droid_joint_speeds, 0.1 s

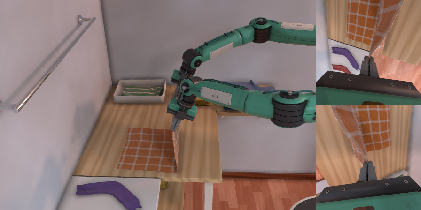R joints 94 19 -106 54 88 -62 -52, 853 -176 1000, 37 0 -93, 93 0 37, 2. L joints 89 11 -96 50 78 -68 -47, 850 90 1001, 38 0 -93, -93 0 -38, 2. Torso joints 677. Base. Camera 752 1245 1807, 12 -85 -51, -99 -10 -6

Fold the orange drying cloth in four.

[0.02, 0.04, -0.01, 0.10, -0.03, 0.00, 0.06, 1.00, 0.01, 0.06, 0.00, 0.12, -0.02, -0.01, 0.07, 1.00, 0.000, 0.014, -0.001, 0.00]
